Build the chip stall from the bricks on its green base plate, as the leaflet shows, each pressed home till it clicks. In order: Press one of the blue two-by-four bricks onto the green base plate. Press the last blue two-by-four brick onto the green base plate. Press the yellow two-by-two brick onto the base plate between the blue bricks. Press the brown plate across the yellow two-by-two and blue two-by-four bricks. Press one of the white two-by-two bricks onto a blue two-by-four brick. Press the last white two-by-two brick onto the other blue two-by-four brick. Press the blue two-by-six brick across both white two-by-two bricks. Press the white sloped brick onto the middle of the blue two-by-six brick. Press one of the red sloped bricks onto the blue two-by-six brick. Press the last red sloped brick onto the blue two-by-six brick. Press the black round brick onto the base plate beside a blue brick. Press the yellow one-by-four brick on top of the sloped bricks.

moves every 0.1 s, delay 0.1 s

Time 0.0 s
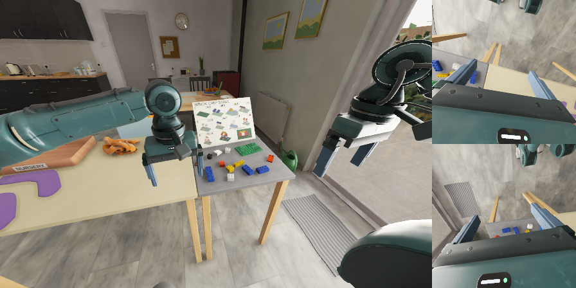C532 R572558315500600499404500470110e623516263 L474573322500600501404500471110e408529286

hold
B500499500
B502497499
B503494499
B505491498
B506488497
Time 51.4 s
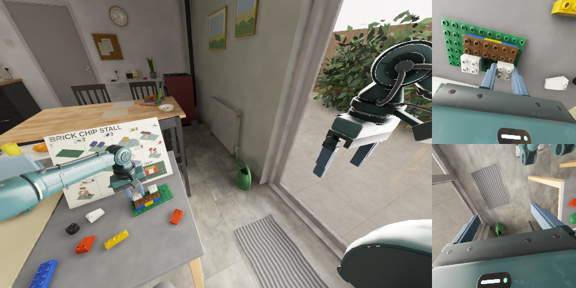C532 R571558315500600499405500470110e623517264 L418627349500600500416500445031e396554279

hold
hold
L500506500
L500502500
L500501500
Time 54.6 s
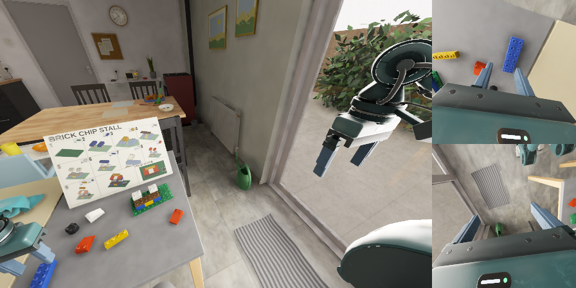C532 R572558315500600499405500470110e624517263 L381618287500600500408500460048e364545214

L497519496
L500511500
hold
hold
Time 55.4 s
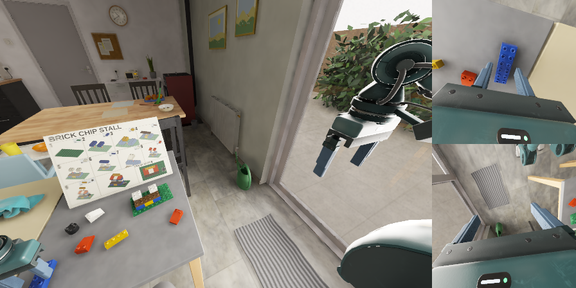C532 R572558315500600499405500470110e623517263 L379628284500600499408500461048e364547215

L500513501501501500472
L500508500
L500505500500500500500
hold
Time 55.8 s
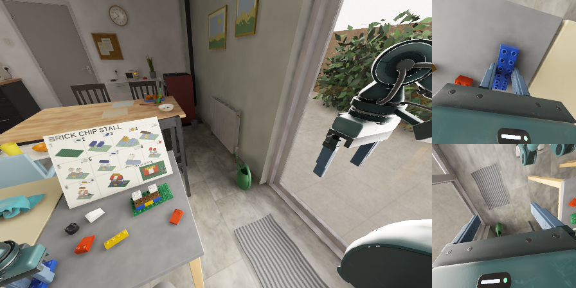C532 R572558315500600499405500470110e623517263 L379632285500600500408500462032e364548216

hold
hold
L500490499
L502478502500501500500
L510472516500509500500
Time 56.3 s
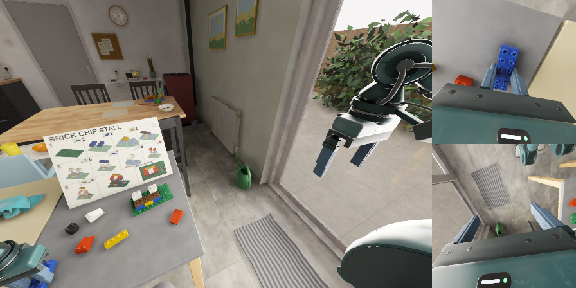C532 R572558315500600499405500470110e624517263 L379631285500600500408500461030e364547216

L520476531500518500500e500494530
L527483543499524500500
L530489546500526500500
L531492547500527500500
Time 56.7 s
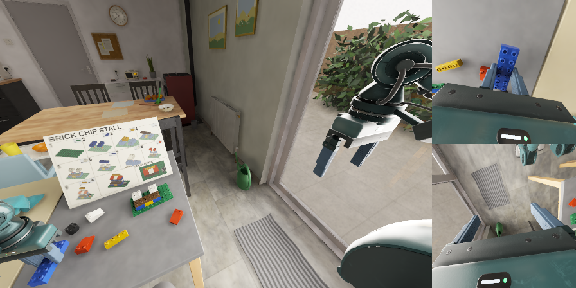C532 R572558315500600499405500470110e624517263 L386621296500600500402500482030e365545226

L530493547501527500500
L530493548501527500500
L531493547500527500500e522499550
L530492547500526500500e525496548
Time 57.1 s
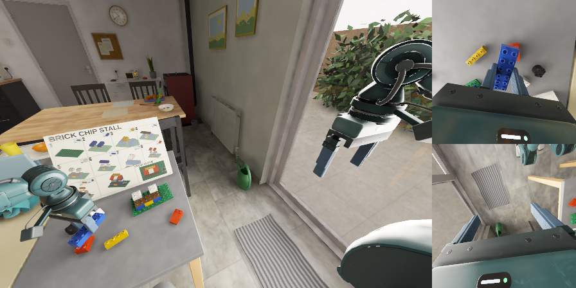C532 R572558315500600499405500470110e624516263 L401618318500600499404500527030e373546253

Re499498499 L530492548501527500500
L530492548501527500500
L530493547501527500500
L529499545500526500500
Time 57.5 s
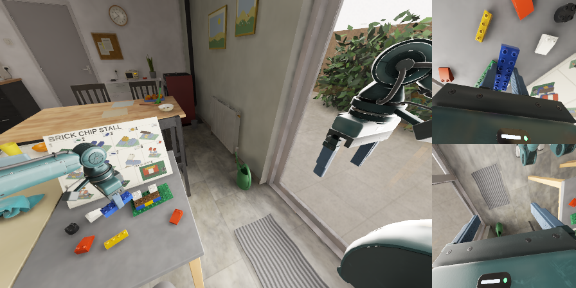C532 R572558315500600499404500470110e623516263 L415614338500600499421501562030e387546272

L526504541500523500500
L518509529501516500500
L510512517501510500500
L503510508501505500500
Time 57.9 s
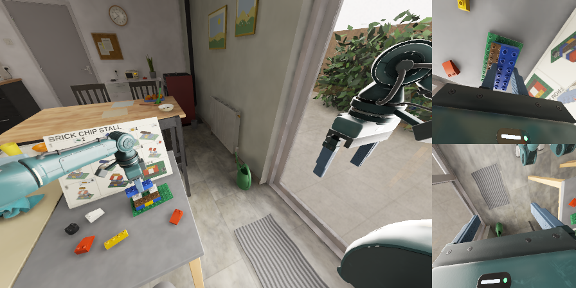C532 R572558315500600499405500470110e623516263 L424616351500600498441502581030e399548282

L501506503
hold
hold
hold
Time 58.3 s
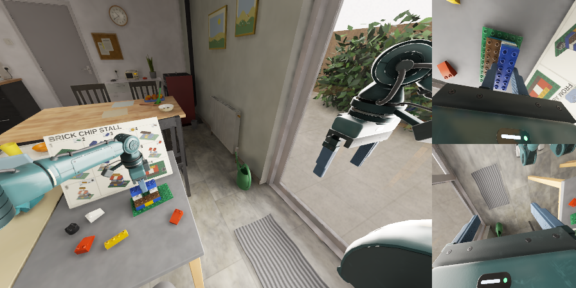C532 R572558315500600499405500470110e623516263 L425619353500600499445501583030e402550283

L499501500
L500502499
L500503499
L500503500
L499503500
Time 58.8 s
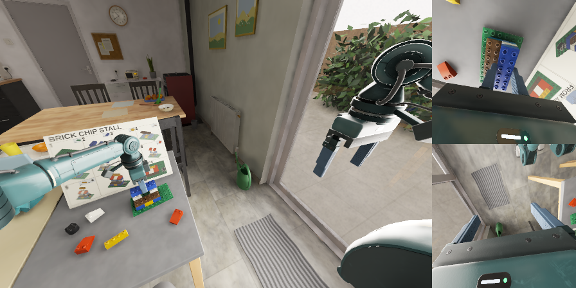C532 R572558315500600499405500470110e623516263 L425620353500600499445501583030e402551283

L500504500
L500508500
L500512500
L500517500
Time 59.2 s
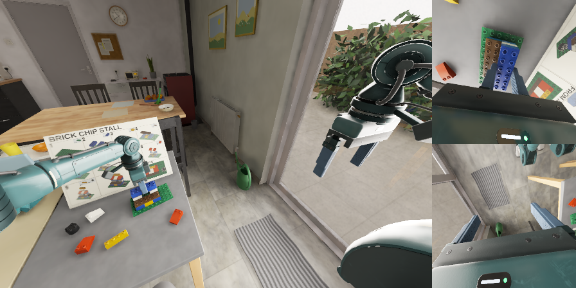C532 R571558315500600499405500470110e623516263 L425621354500600499445501583030e402552284

L500520500500500500500
L500519500
hold
hold
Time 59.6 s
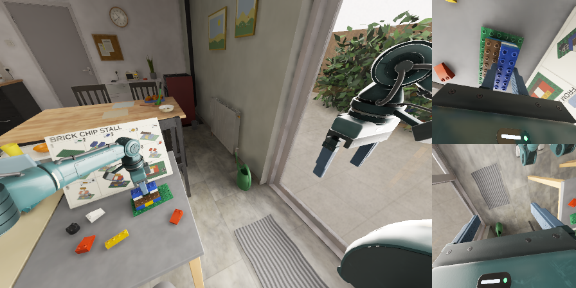C532 R571558315500600499405500470110e623516264 L425622354500600500445500583031e402552284

L500510500
L500502500
L500501500
L500500500500500500511
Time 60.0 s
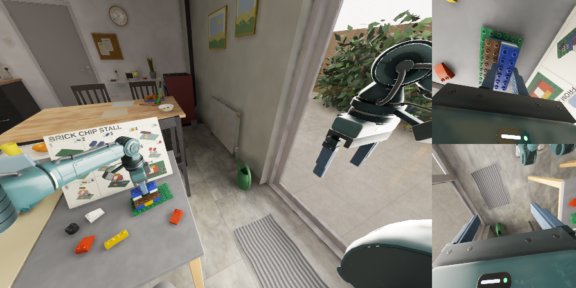C532 R572558315500600499405500470110e623516263 L425621353500600500445500583031e402552283

hold
hold
hold
hold
hold
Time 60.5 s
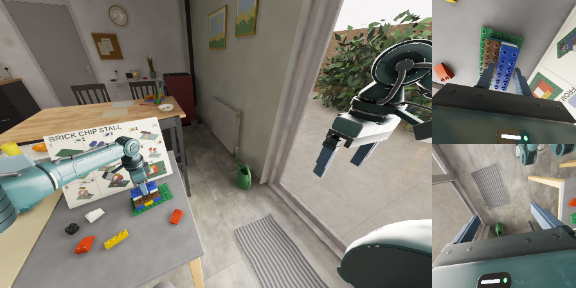C532 R572558315500600499405500470110e623516263 L425622353500600500445500583042e402552283

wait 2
L500488499e498490501
L498476498500499500500
L488468494500496500500
L477471488500493500500
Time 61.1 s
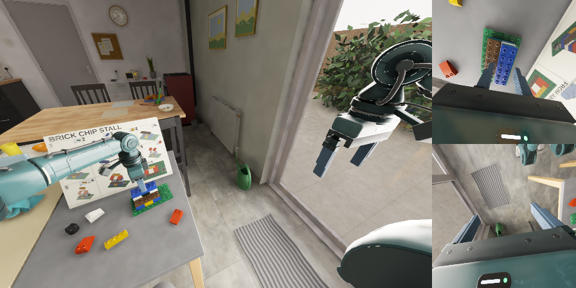C532 R572558315500600499405500470110e623516263 L424615353500600500444500583042e401548283

L464480481500490500500
L455493476500487500506
L452505475499486499500e470498471
L453511476499487499500
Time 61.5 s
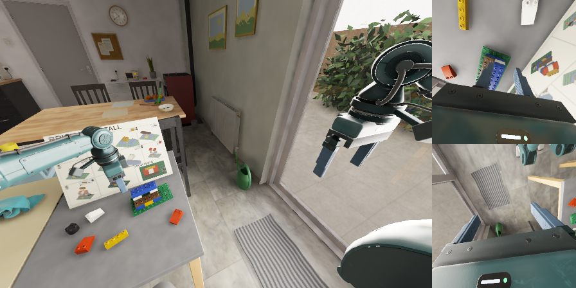C532 R572558315500600499405500470110e623516263 L408609345500600500431500573047e389544274

L455517477500487500500
L456523477500487501500
L460525479500488500500
L466523482500490500500
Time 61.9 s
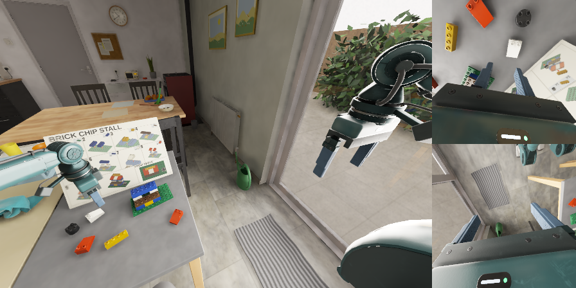C532 R572558315500600499405500470110e623516263 L389616335500600500419500558048e379546263

L479520489
L492518496500498501500
L499511500
L501504500500500500500
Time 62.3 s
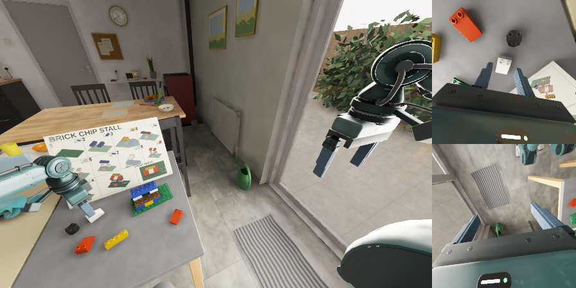C532 R572558315500600499405500470110e623516263 L382625331500600500415500552048e377551258

hold
hold
L500500501
hold
L500505500e501499503
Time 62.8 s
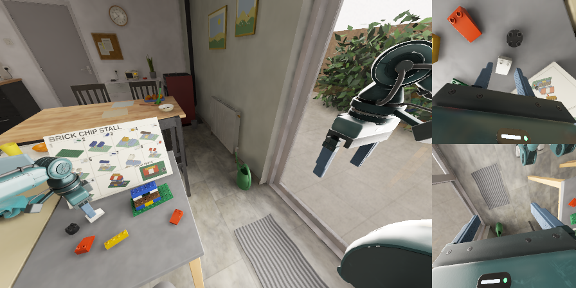C532 R572558315500600499405500470110e623516263 L382625332500600500415500552048e377551258

L500515500
L500518500
L500515500
L500509500500501500472
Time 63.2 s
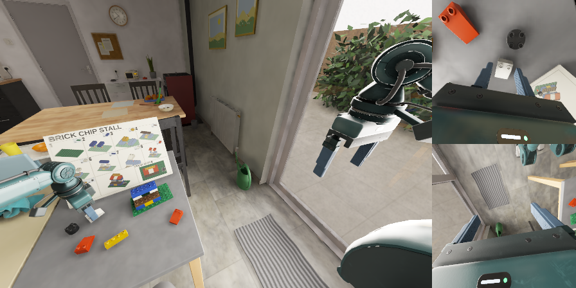C532 R572558315500600499405500470110e623516263 L382631332500600500415500552048e378553260

L500506500
hold
hold
hold
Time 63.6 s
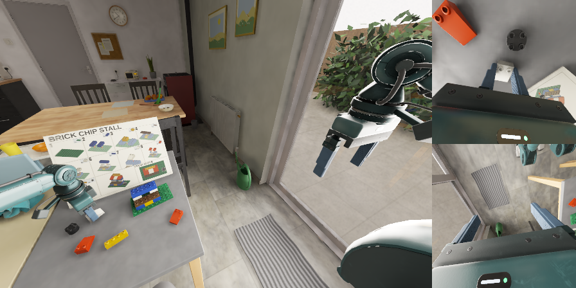C532 R572558315500600499405500470110e623516263 L382632332500600500415500553031e378554260

hold
L500488500
L502475501500502500500
L511468506500514500500
L522470511500528500500
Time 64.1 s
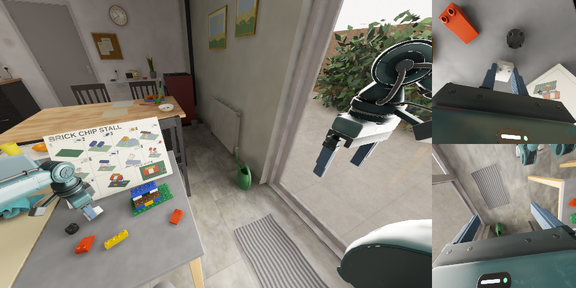C532 R572558315500600499405500470110e623516263 L382627332500600500416500554030e377552259

L528472515500536500500e508486514
L528474515500537500500e509486514
L529479515500538500500e511491515
L529485514499538500500e513495516
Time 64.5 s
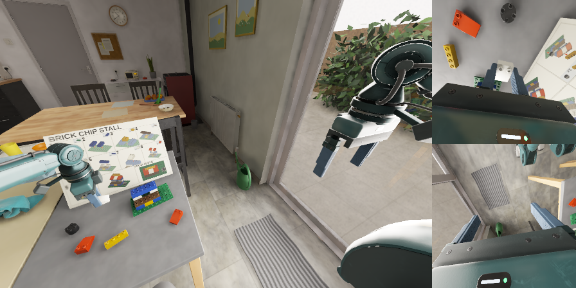C532 R571558315500600499405500470110e623516263 L394614338500600500455500589030e381545265

L528490515500538500500e514496517
L528494515500538500500e515497516
L528495515500537500500
L528495515500537500500
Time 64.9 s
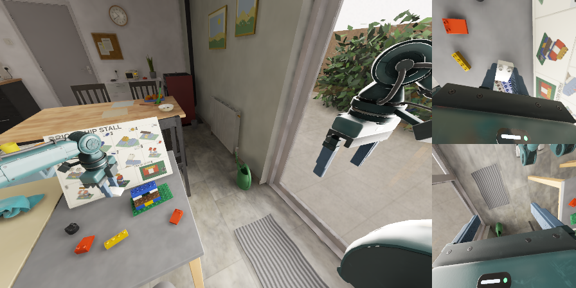C532 R572558315500600499405500470110e623516263 L406610344500600500509500600030e388544273

L528498515500538500500
L527500515501538500500
L527503514501536500500
L525506513500533500500e520502515
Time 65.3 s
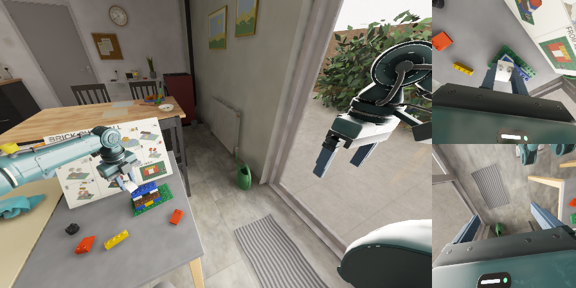C532 R572559315500600499405500470110e623516263 L416609349500600500555500584030e394545278

L518509510500525500500e516502511
L511510507500517500500
L505509503500508500500
L502506501
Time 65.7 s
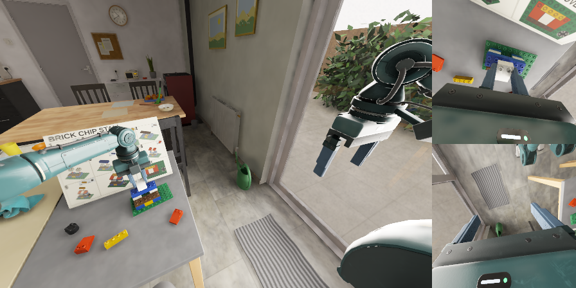C532 R572558315500600499404500470110e623516263 L425612353500600500582500557030e400546283

hold
hold
hold
L500501499500501500500
L499502499
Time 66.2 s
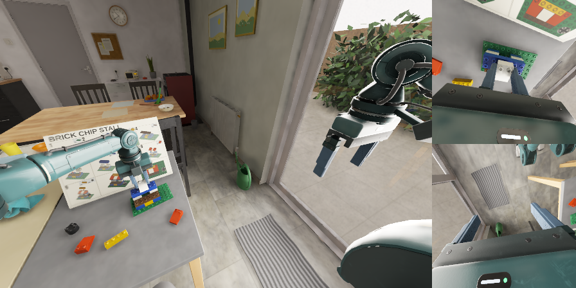C532 R572558315500600499405500470110e623516263 L425614354500600500583500555030e401547283

L499503500
L500503500
L501503500
L500504500
